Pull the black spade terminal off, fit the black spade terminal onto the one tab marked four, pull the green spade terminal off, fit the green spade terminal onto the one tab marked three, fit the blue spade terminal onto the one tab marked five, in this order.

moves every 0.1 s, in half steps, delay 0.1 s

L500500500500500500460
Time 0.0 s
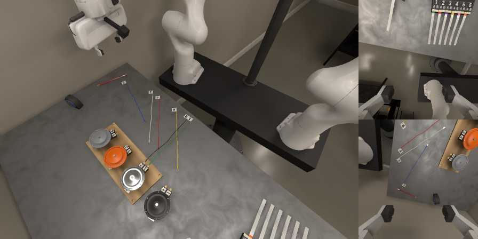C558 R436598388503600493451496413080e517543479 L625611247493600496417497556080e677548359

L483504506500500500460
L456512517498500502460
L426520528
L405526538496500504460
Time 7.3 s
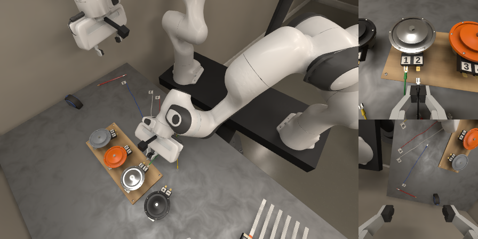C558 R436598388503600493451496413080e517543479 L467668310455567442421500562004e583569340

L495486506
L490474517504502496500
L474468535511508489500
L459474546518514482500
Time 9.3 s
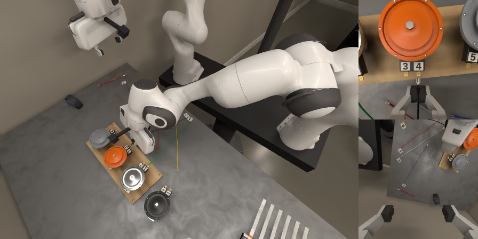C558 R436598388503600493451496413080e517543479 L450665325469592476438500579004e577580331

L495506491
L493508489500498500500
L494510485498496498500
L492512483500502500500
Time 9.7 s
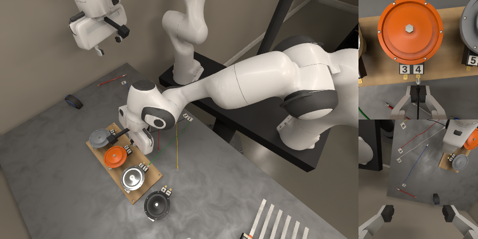C558 R436598388503600493451496413080e517543479 L449666325470592476438500578004e576581330

L492512481504508502500
L492514479500500502500
L490514479496490498500
L494512483498496498500
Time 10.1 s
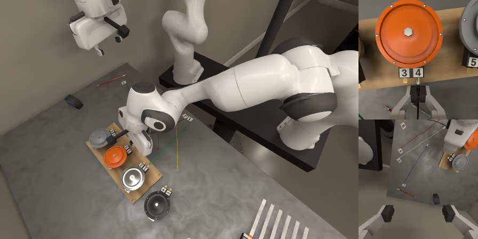C558 R436598388503600493451496413080e517543479 L448666324469592476439500579004e576582329

L496510483502506502500
L499504492500502502500
L502500502496494500500
L502498502498496498500
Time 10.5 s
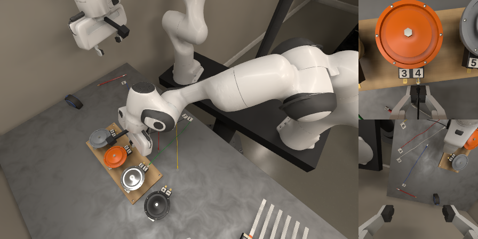C558 R436598388503600493451496413080e517543479 L448666324469592476439499579004e576582330

L500500500
L500500500500502500500
hold
hold
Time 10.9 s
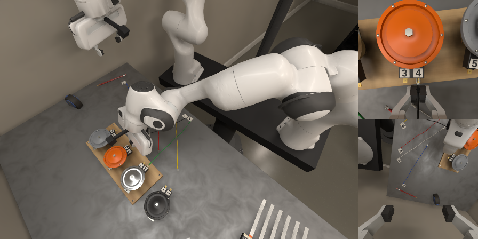C558 R436598388503600493451496413080e517543479 L448666324469592476439500579004e575583330

hold
L500500500502500500510
L500500500502500500508
L500500500500500500500
hold
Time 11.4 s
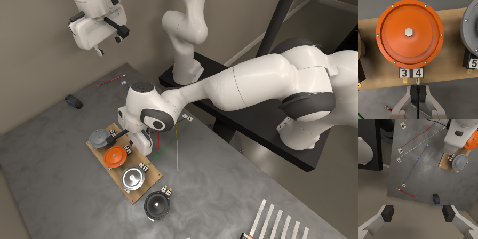C558 R436598388503600493451496413080e517543479 L448666324469592476439500579004e575583330

hold
hold
hold
hold
L498488498
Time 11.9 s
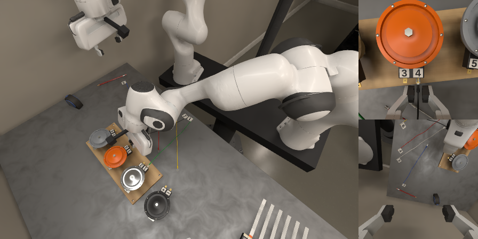C558 R436598388503600493451496413080e517543479 L448666324469592476439500579012e575583330

L499474492
L510460479493494507500
L528458467486488515500
L552470451477482522500
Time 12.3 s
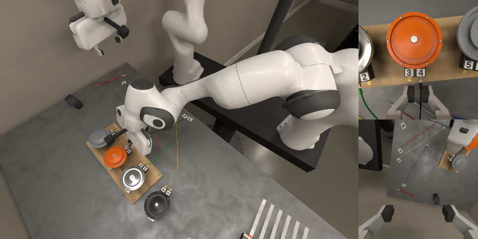C558 R436598388503600493451496413080e517543479 L449661321468591474437500578012e577579330

L574488436471478527500
L576510436471478527500
L563524445475480525500
L538536462482486516500
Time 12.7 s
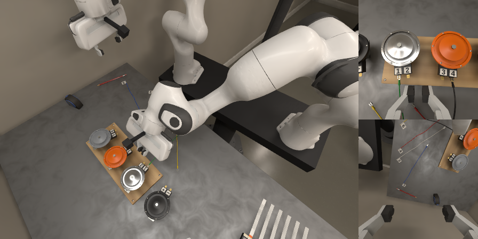C558 R436598388503600493451496413080e517543479 L462658309457576452426501567012e586566335

R500500500 L519538476489492507500
L507534489
L503526494
L498516500
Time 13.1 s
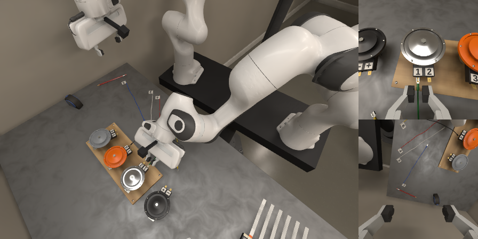C558 R436598388503600493451496413080e517543479 L468665303455568442421500562012e585567338

R500500500 L498512502
hold
hold
L500500500
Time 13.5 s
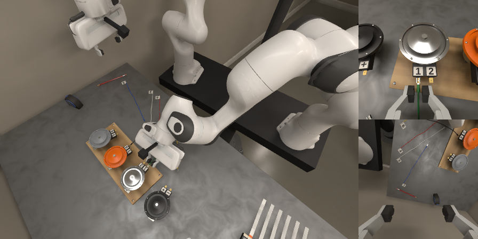C558 R436598388503600493451496413080e517543479 L468668303455568442421500562012e584569338

hold
L500500500500500500488
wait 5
L502500504
L503502508
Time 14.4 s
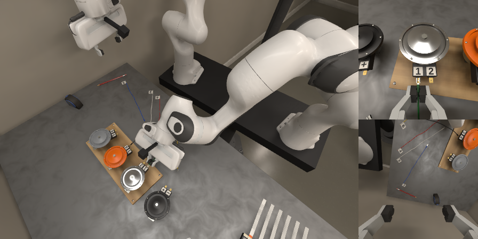C558 R436598388503600493451496413080e517543479 L468668303455568442421500562004e584569338

L505502513
L506502517
L508502521
L507502523
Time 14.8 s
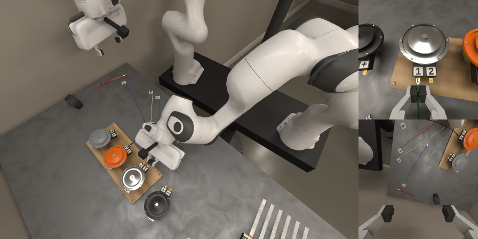C558 R436598388503600493451496413080e517543479 L468668303455567441421500561004e584569338

L509502523
L511502523
hold
L507500511
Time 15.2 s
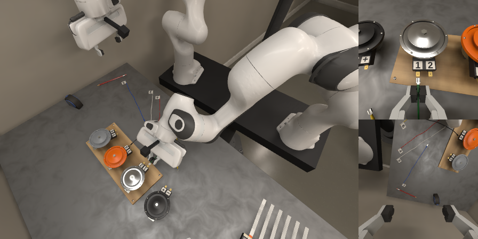C558 R436598388503600493451496413080e517543479 L470668306455568442421500562004e584568339

L506500497
L506500501
L504500502
hold
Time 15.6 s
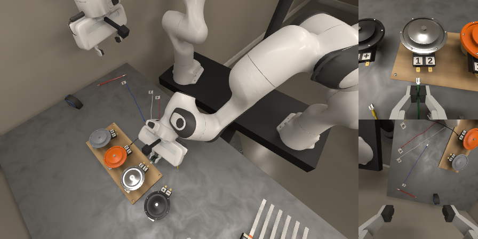C558 R436598388503600493451496413080e517543479 L471668307455568442421500562004e585567339

hold
hold
L495486508
L488472517504502496500
L472464531511508489500
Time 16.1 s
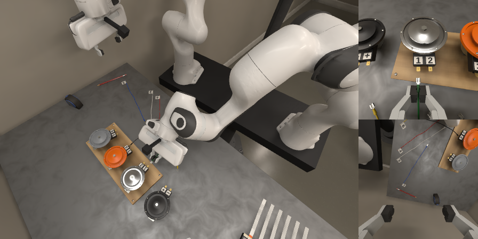C558 R436598388503600493451496413080e517543479 L471667307455568442421500562004e586566339

L457470541520514482500
L448482549527520477500
L448494549529522473500
L460502538527520477500
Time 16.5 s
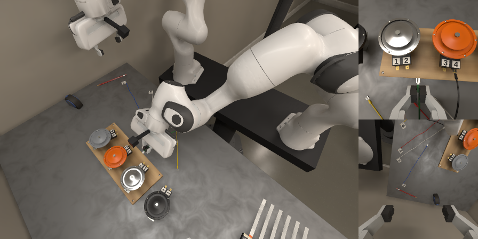C558 R436598388503600493451496413080e517543479 L462661316460581456428502569004e585567336

L473510525522516482500
L483512512513512487500
L487514507509506493500
L492514503
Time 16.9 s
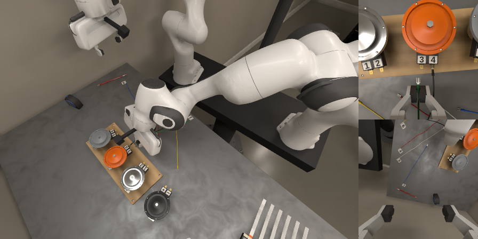C558 R436598388503600493451496413080e518543479 L456662322469592475438500578004e581574330

L494512497
hold
L500500500500502500500
hold
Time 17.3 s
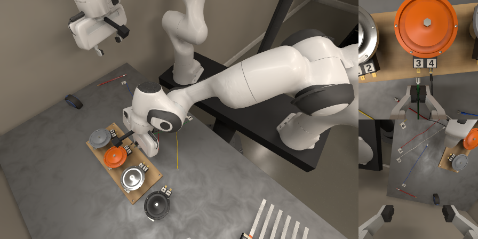C558 R436598388503600493451496413080e517543479 L454664322470592477438499578004e579576329

hold
L496502498
L492504495500500498500
L492506495
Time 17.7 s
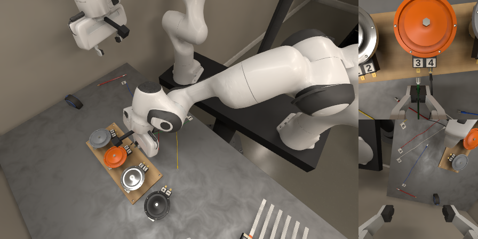C558 R436598388503600493451496413080e517543479 L454664322470592477439499579004e579577329

L494504495
L495502493
L495506493
L495508489498496500500
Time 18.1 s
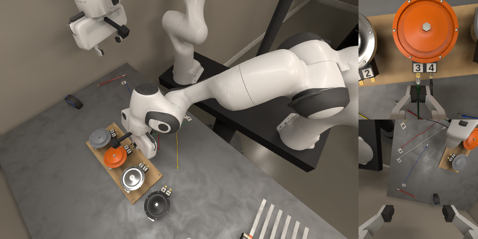C558 R436598388503600493451496413080e517543479 L452665321471593477439500579004e578579329

L493510487498494500500
L492512483500502500500
L492514481502510502500
L492514481500500500500
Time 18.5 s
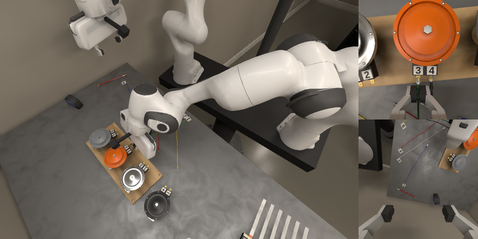C558 R436597388503600493451496413080e517543479 L452666320471593477438500579004e578580329

L492514481496488498500
L494512483498496500500
L496512483502506502500
L499506492
